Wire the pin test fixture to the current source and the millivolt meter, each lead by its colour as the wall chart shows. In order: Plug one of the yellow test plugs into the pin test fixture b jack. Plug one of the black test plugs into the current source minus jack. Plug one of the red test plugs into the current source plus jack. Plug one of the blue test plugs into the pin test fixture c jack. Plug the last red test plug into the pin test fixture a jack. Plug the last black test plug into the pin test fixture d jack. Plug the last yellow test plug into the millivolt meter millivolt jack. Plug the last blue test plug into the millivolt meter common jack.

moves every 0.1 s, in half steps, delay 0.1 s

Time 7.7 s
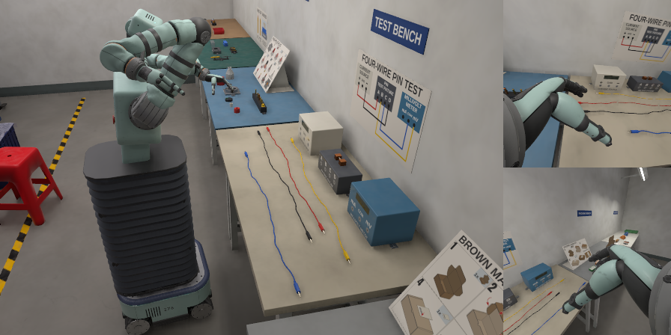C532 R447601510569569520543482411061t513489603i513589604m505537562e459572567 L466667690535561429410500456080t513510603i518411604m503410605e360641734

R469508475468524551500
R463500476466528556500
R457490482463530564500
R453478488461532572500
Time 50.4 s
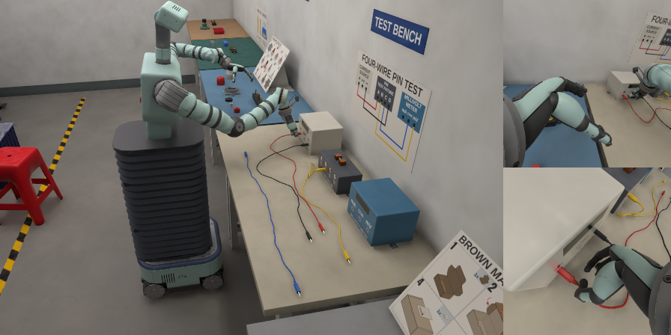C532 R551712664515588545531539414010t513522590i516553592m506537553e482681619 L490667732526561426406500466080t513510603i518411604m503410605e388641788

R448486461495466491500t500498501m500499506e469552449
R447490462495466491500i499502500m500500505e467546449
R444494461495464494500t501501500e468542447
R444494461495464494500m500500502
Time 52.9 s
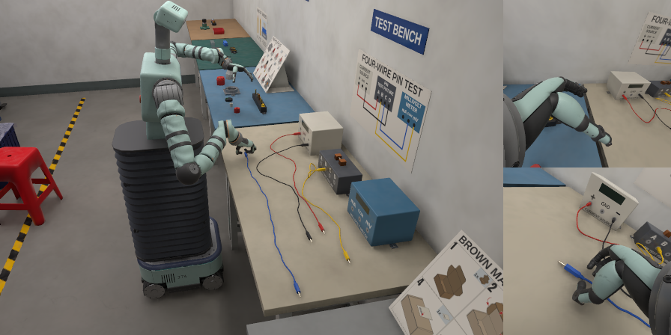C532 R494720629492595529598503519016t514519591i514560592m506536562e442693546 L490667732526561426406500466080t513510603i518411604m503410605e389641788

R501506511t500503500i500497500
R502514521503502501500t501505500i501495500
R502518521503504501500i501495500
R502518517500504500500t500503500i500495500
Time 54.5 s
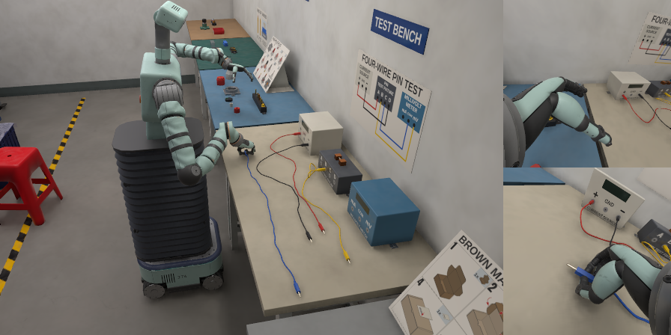C532 R495723634493595531599503515001t515527589i516546590m506536559e442697551 L490667732526561426406500466080t513510603i518411604m503410605e389641788

R518460473504524507500m500500497
R525464465504530507500i501495498
R530468458503534510500t500506497m500500497e513492495
R533474451505534509500t501508496i501494497e512490492
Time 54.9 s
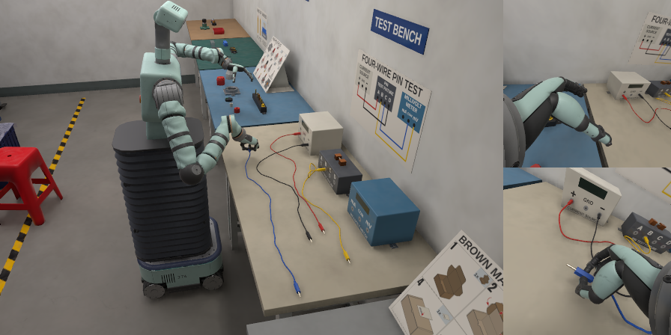C532 R500715627494594535600508496002t515527591i516546591m506537556e444696551 L490667732526561426406500466080t513510603i518411604m503410605e389641788

R536482448505534509500t500506497i500495498m500500498e507490492
R538486447505536509500t501507497i500494497m500501498e507490492
R539488446504536507500t501506497i500495497e508490494
R541492445503534510500
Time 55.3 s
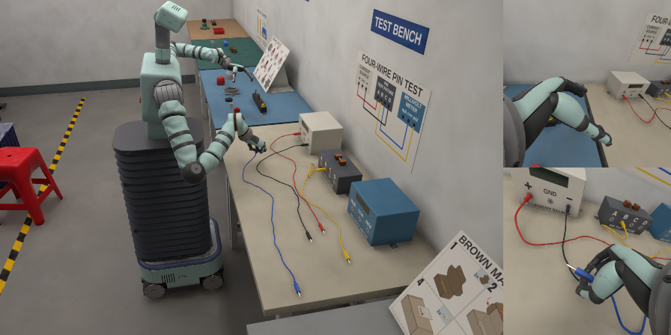C532 R508711616497592540594516470002t514527590i516546591m506537553e446694548 L490667732526562426406500466080t513510603i518411604m503410605e389641788

R543494444505534509500t501507497
R545496443504534507500t501506497i501495498
R545498443502534508500
R546498445505536509500t501507497
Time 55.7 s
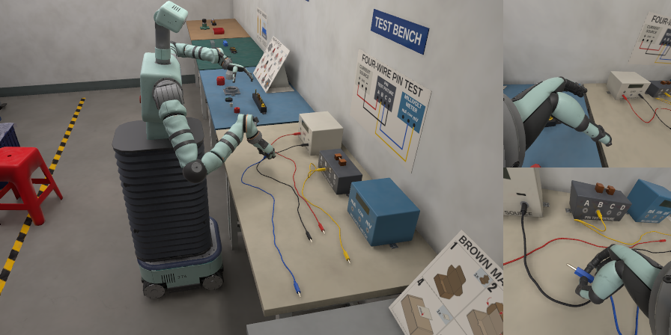C532 R518711603502590543582524447002t515527590i516546591m506538553e448691547 L490667732526561426406500466080t513510603i518411604m503410605e389641788

R548500444505536509500t501508496i501493497
R549502443504534507500t501510496i501492496
R550504445502534508500t501511495i502491495
R551504446502534508500t501512494i502490494
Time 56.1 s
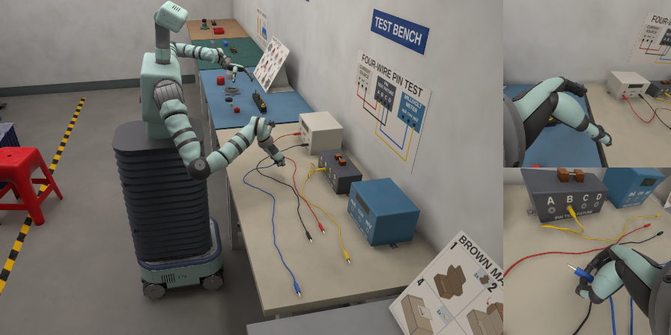C532 R530712591507589545563531429002t515527590i516546591m506538553e452689547 L490667732526562426406500466080t513510603i518411604m503410605e389641788

R552506448505534509500t502513493i503489493
R555508449505536509500i502489493
R557508453504536507500t502514493i502487493
R558508456504534507500
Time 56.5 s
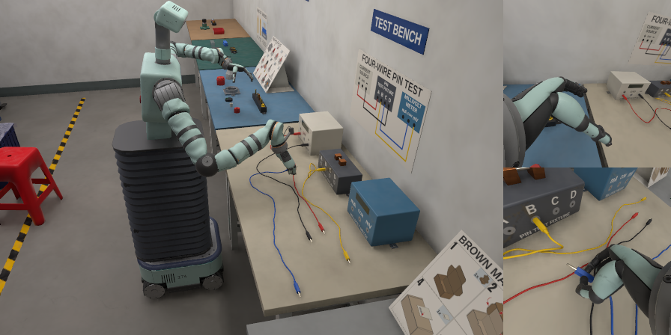C532 R542714579513588546539538416001t515528590i516546591m506538553e460686549 L490667732526562426406500466080t513510603i518411604m503410605e389641788

R561510462504532507500
R559510470501526506500
R552508480499518503500
R543504491
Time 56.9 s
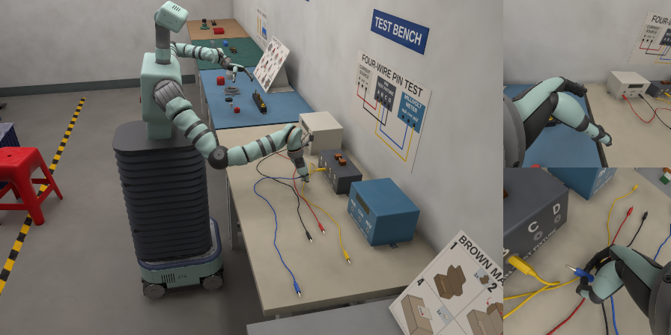C532 R556717571517588545517542411001t514528590i517545592m506538553e470682556 L490667732526562426406500466080t513510603i518411604m503410605e389641788

R530502498499502498500
R518500500
Rt503513494i502489493
Rt502509496i500493496
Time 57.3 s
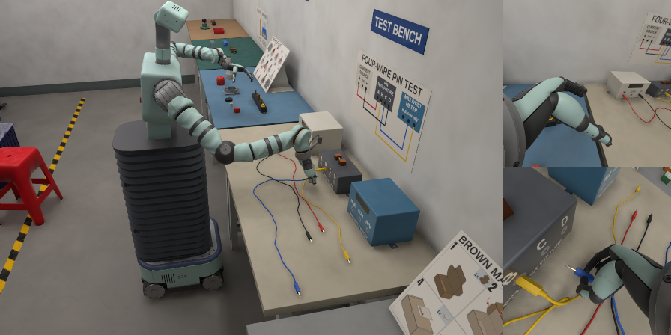C532 R562718571518588545515542411001t514528590i517545592m506538553e476679560 L490667732526562426406500466080t513510603i518411604m503410605e388641788

Rt502507497i500495497
R500498500
Ri501494497
hold
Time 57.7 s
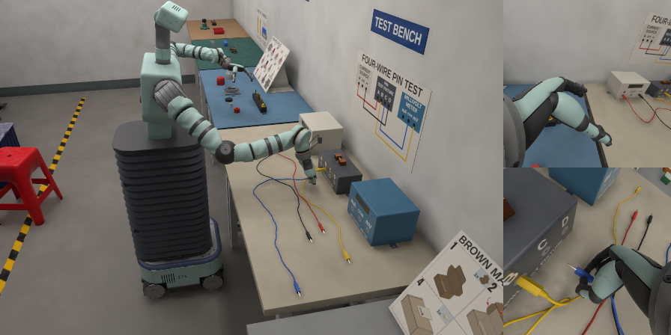C532 R562718571519588544516542411002t515527590i515546592m506538553e476679560 L490667732526562426406500466080t513510603i518411604m503410605e388641788

hold
R497496499
hold
R496496500
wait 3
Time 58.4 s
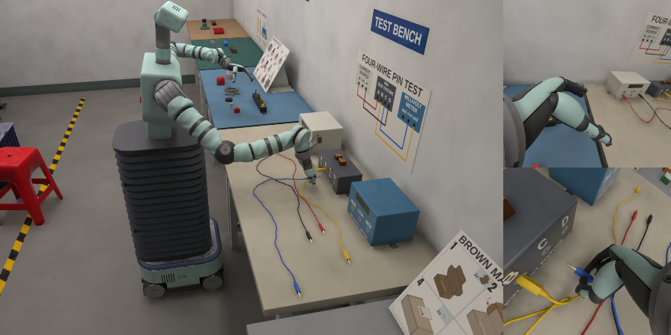C532 R562718571519588544516542411002t515527590i516546592m506538553e476679560 L490667732526562426406500466080t513510603i518411604m503410605e388641788

R516496505501502502500
R534496509499504503500
R537498510i501493496
R533496508t502509496i502492496
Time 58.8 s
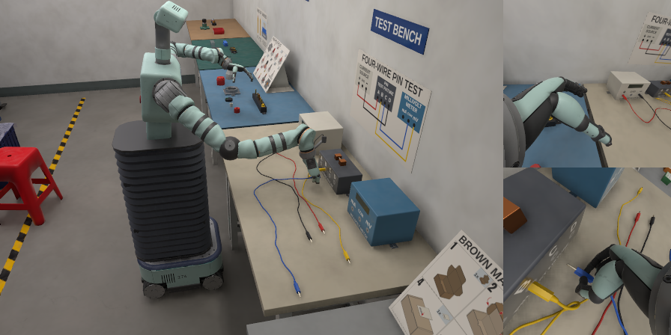C532 R567718572518588544514542410002t515527590i516546592m506538553e480677564 L490667732526562426406500466080t513510603i518411604m503410605e388641788

R525496505t501511495i502490495
R514496502t501512494i502489494
R504496500t501508496i500493496
Rt501507497i500494497
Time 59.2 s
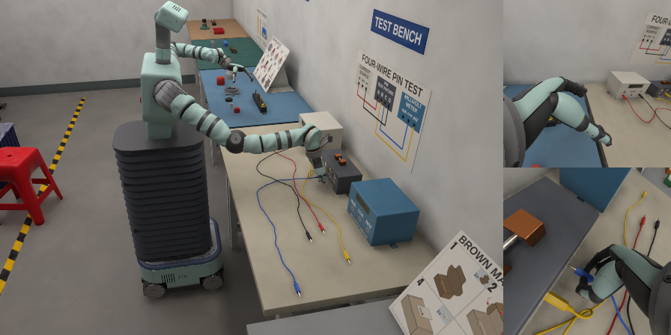C532 R572718573518588544513542410001t515528590i516546592m506538553e486672569 L490667732526562426406500466080t513510603i518411604m503410605e388641788

hold
hold
hold
R508496503t501509496i501493496
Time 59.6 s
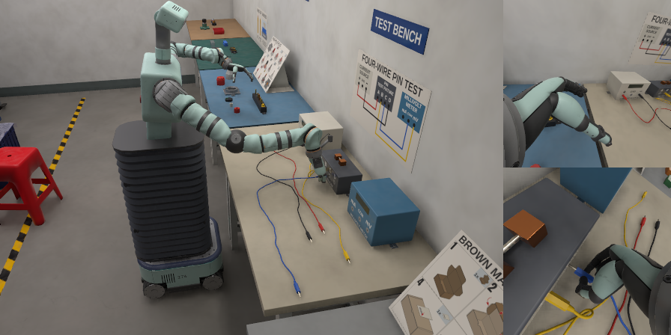C532 R572718573518588544514542410002t515527591i515546592m506538553e486672569 L490667732526562426406500466080t513510603i518411604m503410605e388641788

R518496504t502512494i502490494
R522496507500502500500t503514493i503488492
R521496510t503516492i503486491
R517494507t504518490i504484489
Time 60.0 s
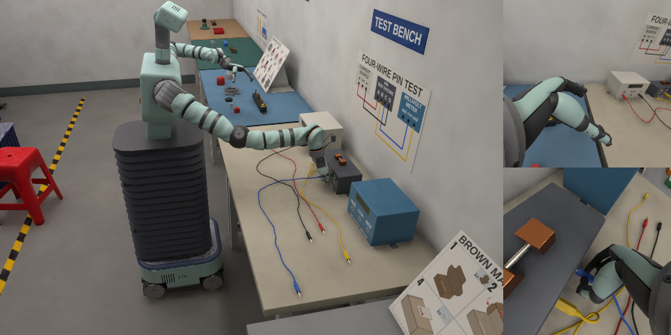C532 R576718574518588543513542410001t513528590i516546592m506538553e489669573 L489667732527562426406500466080t513510603i518411604m503410605e388641788

R515494508t505519489i504482487
R514494509t507521487i505480484
R513494507t508522486i506478482
R511494508t507522486
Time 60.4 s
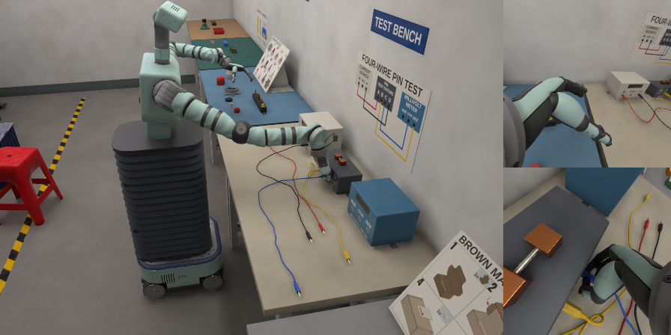C532 R577718574519588543512542410000t511530589i516546592m506538553e491666576 L489667732527562426406500466080t513510603i518411604m503410605e389641788

hold
hold
R499496503t507520488i505479484
R496496502t506516491i504483488
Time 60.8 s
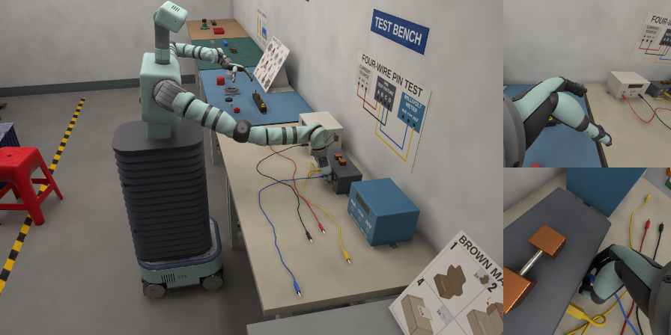C532 R578718574519588543512542410000t511530589i516546592m506538553e492665577 L489667732527562426406500466080t513510603i518411604m503410605e389641788

R494498501t505512494i503486491m500501499
R494498501t504508496i502490494
R494496501t503505498i502492496
Rt502504499i501494497
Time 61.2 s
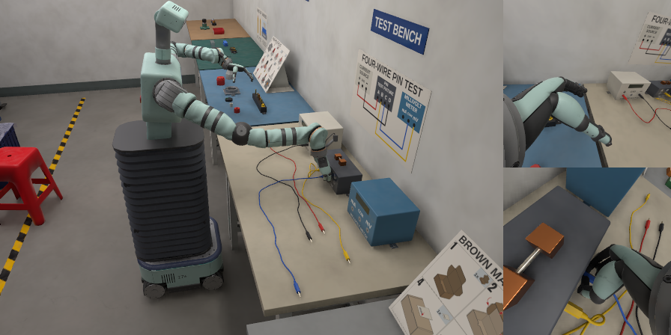C532 R577718574519588543513542410001t513529589i516546592m506538552e491667575 L490667732526562426406500466080t513510603i518411604m503410605e389641788

Rt502503499i500495497m500500501
Rt501503499i499495497m500499501
Rt501503499i500496498m500499502
Rm500499502 Li499500500m500506500
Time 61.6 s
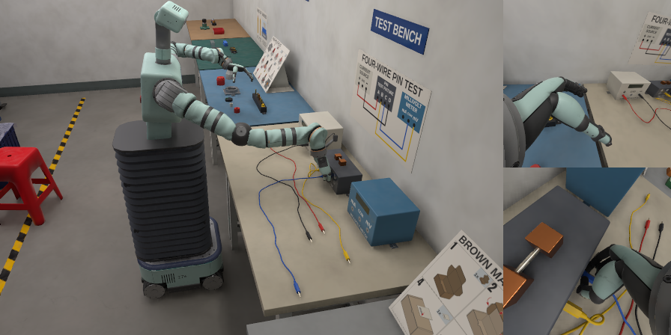C532 R577718574518588543513542410002t513528590i516547592m506538552e491667574 L490667732526562426406500466080t513510603i518411604m503410605e388641788

Rm500500502 Li498500500m500528495
Rm500500502 Li496500500m501547477
Li496500500m502544463
Lm502526466
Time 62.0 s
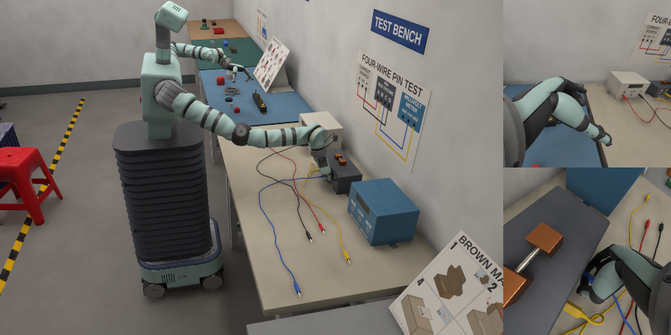C532 R577718574518588544513542410002t513528590i516547592m506537555e490667574 L490667732526562426406500466068t513510603i515411604m502447594e388641788

hold
Lm500502493
Lm500501495
R496498500t500502499i500496498 L499498498t500498501i500503501
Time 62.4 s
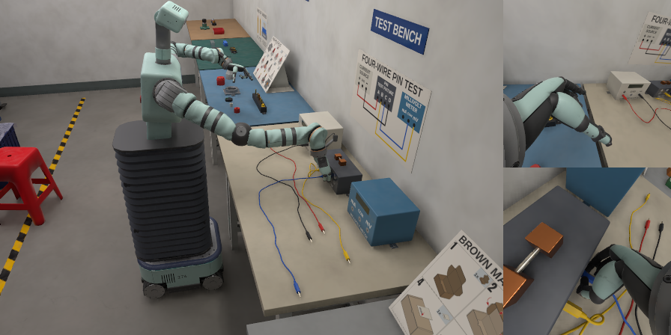C532 R577718574518588544513542410002t513528590i516547592m506537555e490667574 L490667732526562426406500466060t513511603i513412604m505463566e388641788

Rt500501500i500499500 L511506494504502500500t500492501i500508499
R493494499t500499500i500501500 L526518489508504503500t500489498i500512494
R487480497501496497500t500499500i500501500 L540530482513506504500t500488494i500512489
R481464494503490494500t500498500i500502499 L552536478518506504500i500510487
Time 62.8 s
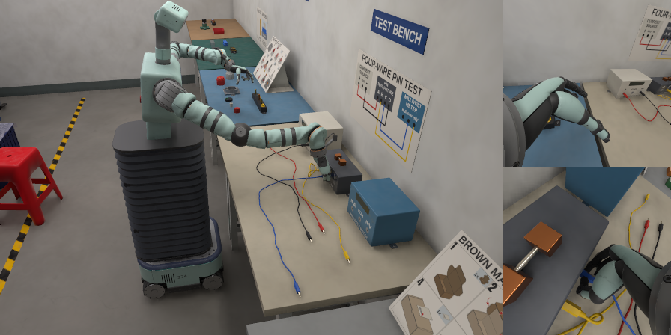C532 R577717574519588544513542410003t513527590i515549593m506537555e490668574 L494671730524565428405500468047t512504603i513424602m505464563e393642788

R466450500505480488500t500497500i500501499 L560542471523508506500i500510492
R451444510507472483500t500494500i500506499m500500501 L563544470526510507500t497502492i501510496
R441442517508468480500t500491500i499510499m500499504 L561542470526510507500i501509499
R437442521508468480500t501494501m500500505 L558540472523510506500t499501487
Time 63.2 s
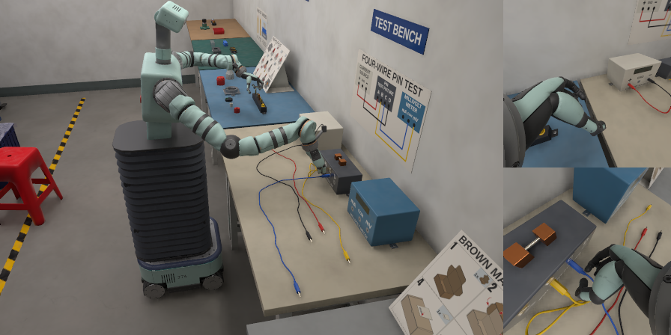C532 R569706576520584550532542415009t513523590i515553592m506537556e481675563 L508681724516578439403500475029t514492602i514436592m505464563e413654786

R435446527508468480500t501497500m500500505 L548534475518508504500t499494492
R433446532508466480500 L536526482513504503500t501490495
R431446536508466480500m500500502 L519512493t501490497
R430448539509468482500 Lt500499500i500503499m500500499
